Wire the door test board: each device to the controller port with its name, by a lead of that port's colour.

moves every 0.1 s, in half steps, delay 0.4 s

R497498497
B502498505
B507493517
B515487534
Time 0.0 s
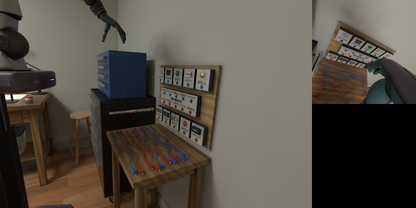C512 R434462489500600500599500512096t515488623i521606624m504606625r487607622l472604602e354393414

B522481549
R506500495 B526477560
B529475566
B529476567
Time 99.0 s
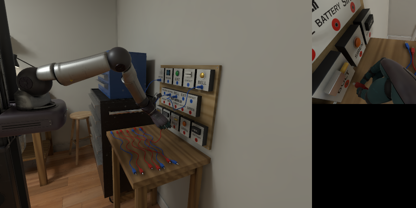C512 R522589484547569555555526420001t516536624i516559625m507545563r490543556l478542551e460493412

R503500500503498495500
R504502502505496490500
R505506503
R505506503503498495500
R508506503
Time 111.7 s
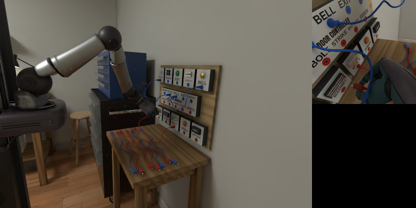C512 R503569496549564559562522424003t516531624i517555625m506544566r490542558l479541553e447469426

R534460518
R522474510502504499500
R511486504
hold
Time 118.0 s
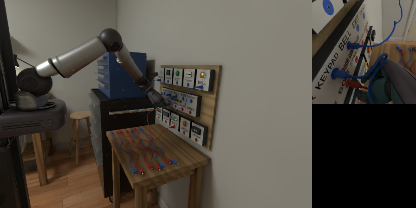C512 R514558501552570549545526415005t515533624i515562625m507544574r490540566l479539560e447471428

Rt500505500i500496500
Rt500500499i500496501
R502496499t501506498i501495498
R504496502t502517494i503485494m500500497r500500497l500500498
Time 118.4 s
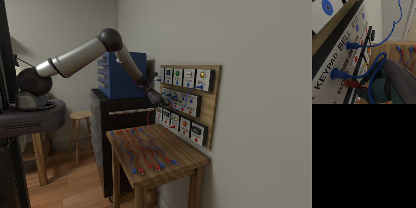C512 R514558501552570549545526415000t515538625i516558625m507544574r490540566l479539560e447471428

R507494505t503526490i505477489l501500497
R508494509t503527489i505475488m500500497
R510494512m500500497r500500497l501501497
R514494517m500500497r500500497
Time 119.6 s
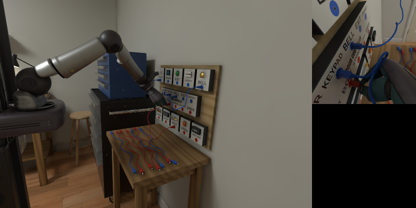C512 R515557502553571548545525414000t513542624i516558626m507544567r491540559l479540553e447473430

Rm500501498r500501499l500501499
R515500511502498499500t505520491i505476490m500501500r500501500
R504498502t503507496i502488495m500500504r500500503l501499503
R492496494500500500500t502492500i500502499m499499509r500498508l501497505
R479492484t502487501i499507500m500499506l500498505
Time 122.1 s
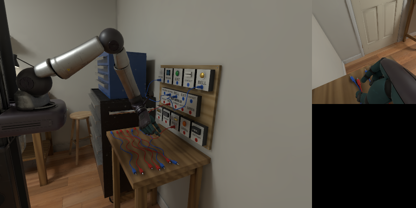C512 R506583432570570491478510403011t515529624i515565626m507544574r490540566l478539560e453476416

R548548504491544502500
R547546512493540504500
R542544512494532502500
R536544506496522501500
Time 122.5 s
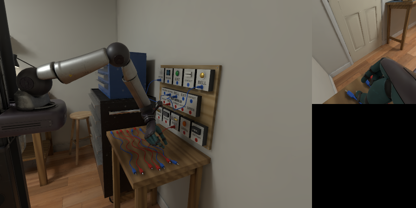C512 R513592423565570469453504412011t515529624i515565626m507544574r490540566l478539560e459491418

R526536499
hold
hold
hold
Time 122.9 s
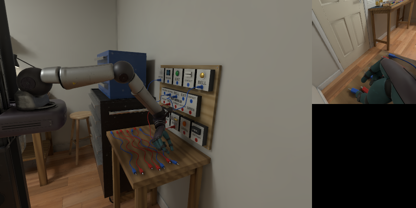C512 R520600424555569454436500423011t515529624i515565626m507544574r490540566l478539560e461508425

R499500498
hold
hold
hold
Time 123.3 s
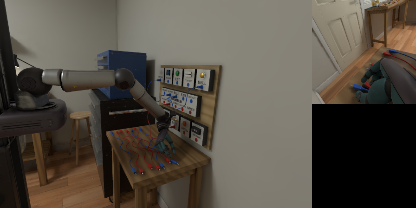C512 R522603424555569453435500424011t515529624i515565626m507544574r490540566l478539560e461513426

hold
R498498501
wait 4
R503510482501500502500
R507520468501498502500
R507528465
R505530478
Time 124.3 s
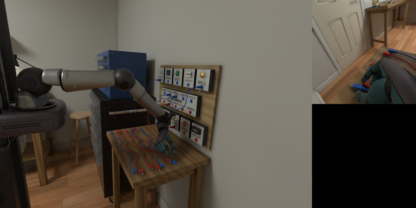C512 R522603424555569453435500424011t515529624i515565626m507544574r490540566l478539560e461513426

R502526490
R502522496
hold
R499506498
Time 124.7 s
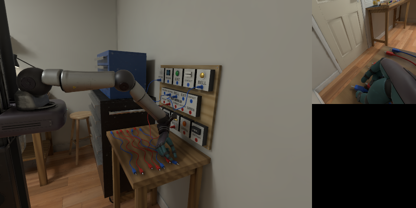C512 R523607420555570454435500424011t515529624i515565626m507544574r490540566l478539560e461515424

Ri500499500
Rt499500500
hold
hold
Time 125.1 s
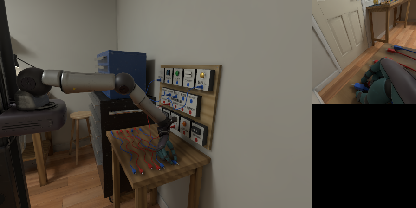C512 R524609419555570454436500424011t516529624i515565626m507544574r490540566l478539560e461517425

Rt499504500i500494500
hold
Rt499505500i500493500
Rt499505500i501493500
Ri501493500
Rt499505500i501492499
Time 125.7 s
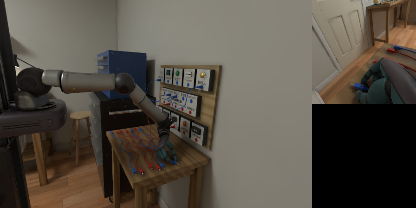C512 R523609420555569454436500424008t516530624i515563626m507544574r490540566l478539560e461517425

Rt499505498i501492497
Rt500513495i502485494m500500497r500501498l501500498
Rt501520492i504479490r500500497
Rt501522492i504479491m500500497l501500497
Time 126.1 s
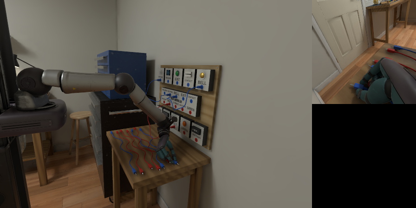C512 R523609420555569454436500424002t516533625i516557627m507544574r490540566l478539560e461517425

R495490497t501522492m500500497r500500497
R489470493500498500500t501521492m500500497r500500497l501500497
R474450485502492499500t501519494i503482493m500500497r500500497
R449436475500482497500t501512496i502488495m500500497r500500497l500500498
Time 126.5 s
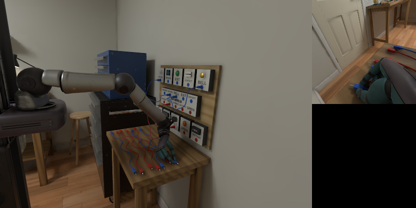C512 R524610420555570454436500424001t516534624i516555626m507544572r490540564l479539558e461517425

R420430465502474496500t501510497i502490496m500500497r500500497l500500498
R398426464502464496500t501512496i502487495m500500497l500500498
R386426471502458496500t501514496i503485495m500500497r500501498l500501498
R380426486502454496500t501516495i503483494m500500497r500501498
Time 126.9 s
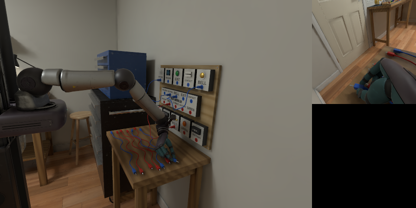C512 R520604418557569456439501421000t516535624i516556626m507544568r490540560l479539555e462508421

R385430507502454496500t502518494i504481493m500501498l500501499
R396432523505452496500t502520493i503479491m500501498r500501499l500501499
R418430539505452496500t502521492i502478490e451412498
R441422551505452496500t504517494i498481492r499501499l500501499e446414496
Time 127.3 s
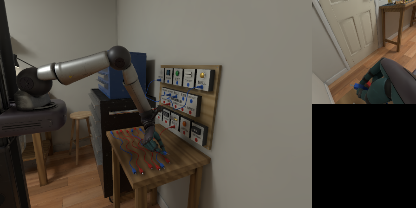C512 R504592414568568471458503409000t516535624i517556626m507544564r490540558l479540552e457485415

R469408559505452496500t506515495i500483493r499501499e440414491
R494396563505452496500t506509497i499489496
R516388565505454496500i495489495r500502499
R535386565505458496500t506510497i500490496
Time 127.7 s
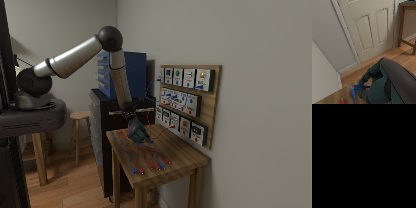C512 R490580421574566492483506402000t513535624i519556626m507545563r490541557l478541551e449469414

R550388565505460496500t503511497
R563392564503462497500
R575398563504464499500
R585406562504466499500t500513496i502488496
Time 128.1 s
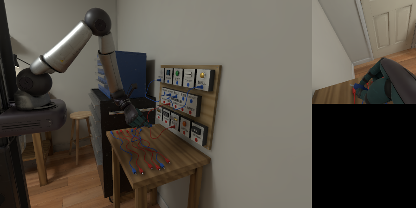C512 R492563432575565513509509401002t518533624i516556626m507545562r490543556l478542551e437454411

R593414563506466498500t500515495i502486495
R601422563506468498500t500517494i503484494e497498479
R603436568504470499500t501519494i503482493
R601454572503474497500t502520492i504480491
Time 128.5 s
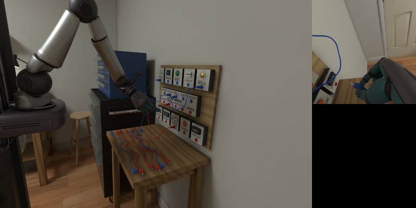C512 R503547443571564529529511405001t518534624i516556626m507545562r490543556l478542551e427446407

R587478573503478497500t501521492i504479491
R570500572i504478491
R549516563502492499500
R531524552
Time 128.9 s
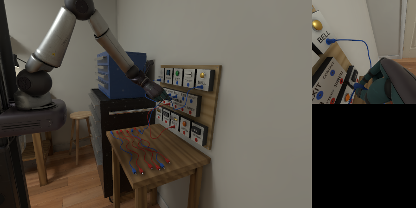C512 R519536455566563542545513411001t518535624i516556626m507545562r490543556l478542551e428446405

R517520535t501514495i502484494
R506514519t501509497i501489496
R501506507502498499500
hold
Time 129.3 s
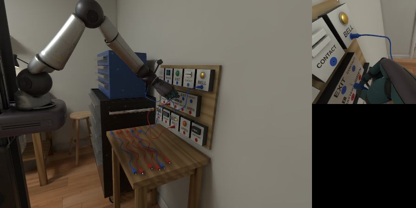C512 R529537466563562547550513415000t517535624i517556626m507545562r490543556l478542551e436453409

hold
R499498498500500500500
hold
hold
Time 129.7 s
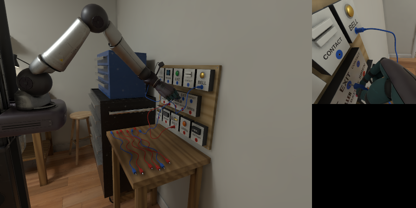C512 R530539469563561548551513415001t517534624i516556626m507545562r490543556l478542551e438455410

hold
R502496499497500508500
R503496500492500518500
R506496500488500523500
R507496502487500525500
R507500502
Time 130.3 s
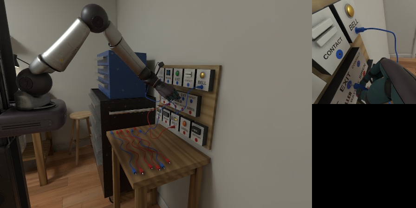C512 R530539469563562547551513415001t517534624i516556626m507545562r490543556l478542551e438455410

R507502502495500510500
R508508501
R508508501
R508506501
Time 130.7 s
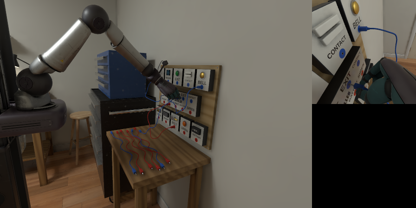C512 R531539469554572543549514414001t517534624i516556626m507545562r490543556l478542551e439456410

R508502503
hold
R504498502
Rt501512496i502487495
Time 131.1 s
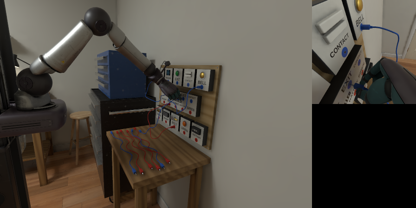C512 R533540469553573542549514414001t517534624i516556626m507545562r490543556l478542551e440457411

Rt501514496i502485495
Rt502516495i503483494
R500498500t502518494i503481493
Rt503520493i504479491
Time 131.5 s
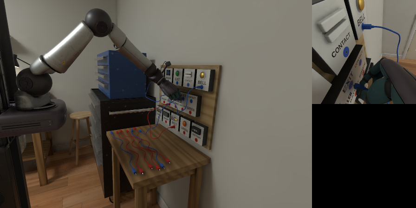C512 R533540470553573542549514414001t516534624i516556626m507545562r490543556l478542551e441458411

R501498502t503524490i505475488
R504498507t503525490i505474488
R506496510
R509498513t504525490i505474488
R509498513
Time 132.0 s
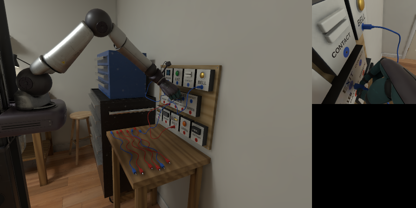C512 R534540470553573542549514414001t515535624i516556626m507545562r490543556l478542551e441458411

R510498515i505474487
R511498516
R513500518
R511500516
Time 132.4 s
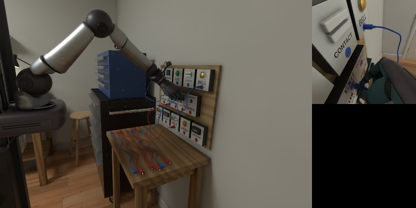C512 R534540470553574542549514414000t515535624i516556626m507545562r490543556l478542551e442459412

hold
Rt503524490
hold
hold
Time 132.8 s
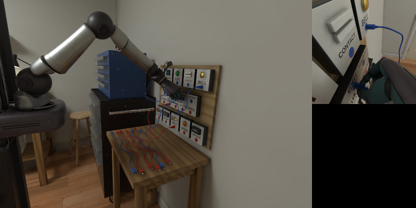C512 R536540471553574541548514414000t515536624i516556626m507545562r490543556l478542551e442460413

hold
R502500506500500500500t503518493i504478491
R496498498t501506499i501492498
R482494492t500499500i500501500
R467492486500496500500t500497500i500503500
R440488483500490500500t500495499i500504499
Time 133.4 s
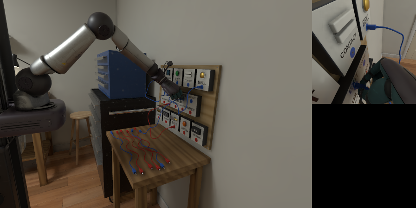C512 R536540472553574541548514413000t513537623i516557626m507545562r490543556l478542551e443461413

R415486481500482497500t500492500i499507498m500499505r500498504l500499504
R396492489500470497500t501495501m500499504l500499503
R388502498499460496500i499503500m500499508r500498507l501498506
R384514512497454497500m499500505l500500503e446456467
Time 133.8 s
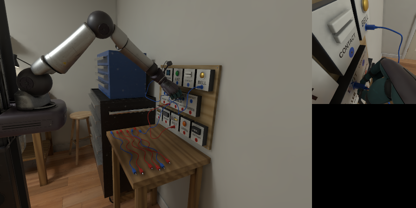C512 R534540471553574542549514414003t514535624i516561627m507545562r490543556l478542551e440457411

R385524519497450497500i500498500r500500503l500500503
R389536527499450496500m500500502r500500502l500500502
R393544531499448496500m500500502r500500502
R394550536499450496500m500500502r500500502
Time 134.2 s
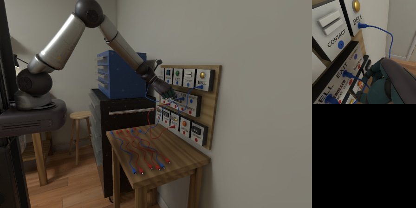C512 R517538470547573550563512423011t514529624i515567625m507544569r490541561l478540555e430448406

R396556539500450497500m500500502r500500502l501500501e521516479
R400562540502450496500m500500502
R405566542502448496500m500500502r500499501
R407568545502448496500l500499501
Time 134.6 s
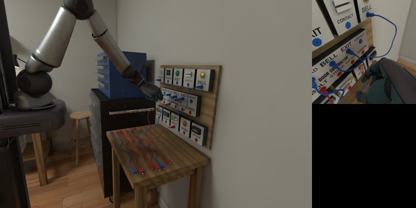C512 R499544475534573560582509443010t515529624i515565625m506543572r490541564l478540558e426445403

R413570546502448496500
R420572548503448495500
R430576547505448496500
R444580545505450496500
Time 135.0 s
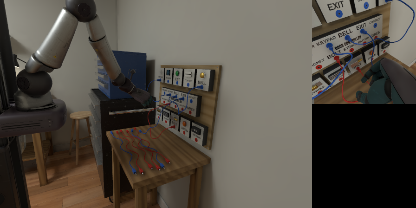C512 R483554482517572567595507468010t515529624i515565625m506543574r490540566l479540559e434451399

R460582545505450496500
R480586544505450496500
R501588544505448496500
R524594540503450495500
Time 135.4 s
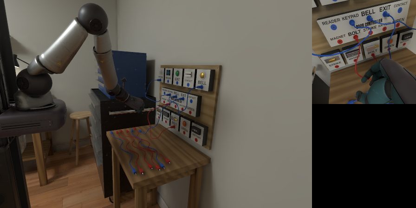C512 R470566490499571570600505496010t515529624i515565625m506543574r490540566l478539560e446465397

R543598535503454495500
R546598526502462496500
R543592519503470497500
R529580509502482499500
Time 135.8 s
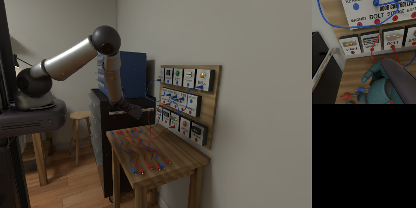C512 R466580498480570569597503525010t515529624i515565625m506543574r490540566l478539560e457485393

R518564506502490499500
R508542501
hold
hold
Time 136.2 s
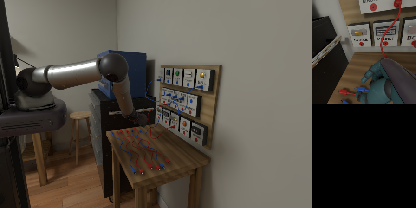C512 R472596502468569564589500545010t515529624i515565625m506543574r490540566l478539560e461507387

hold
hold
hold
R504504523500494500500
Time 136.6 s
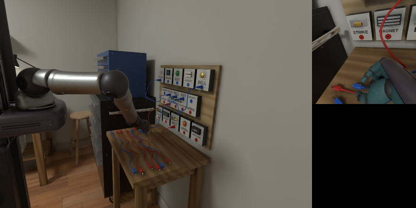C512 R474603503466569563588500547010t515529624i515565625m506543574r490540566l478539560e462514386

R507510542500490500500
R505524543500490500500
R504534526
R499532508
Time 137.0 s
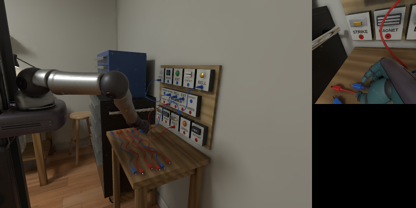C512 R474603503466569563588500548010t515529624i515565625m506543574r490540566l478539560e462515387

R497524500
hold
hold
hold
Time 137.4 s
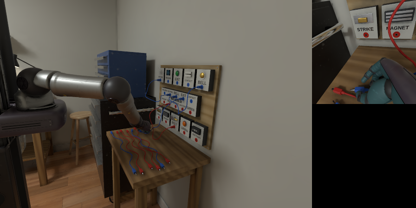C512 R475608509463569562586500551010t515529624i515565625m506543574r490540566l478539560e462521391

hold
R497484500
R500468500500498500500
R501468502500486500500
R501478502500472500500
